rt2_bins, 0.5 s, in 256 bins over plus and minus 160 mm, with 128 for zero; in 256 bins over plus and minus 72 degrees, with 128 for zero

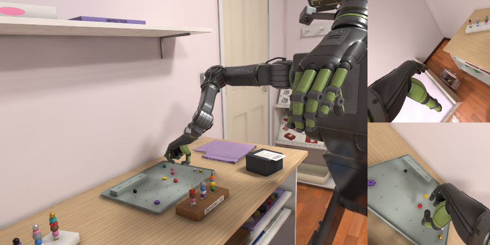R 394 -451 87, 2 -3 -100, 53 -85 3, 16, tips 17 25 106, 17 69 108, 6 44 74, -10 40 66, -21 39 60. L 509 227 403, 0 0 -100, -100 0 0, 96, tips 15 12 123, 21 -106 124, 4 -106 125, -13 -107 122, -28 -104 102. Base. Camera 934 502 511, -51 -83 -22, -84 53 -7

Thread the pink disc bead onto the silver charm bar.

0 96 38 101 128 128 83 212 128 128 128 128 128 128 128 128 128 128 128 128 128 128 128 128 128 128 128 128 128 0 128 128 128 128 128 128 128 128 128 128 128 128 128 128 128 128 128 128
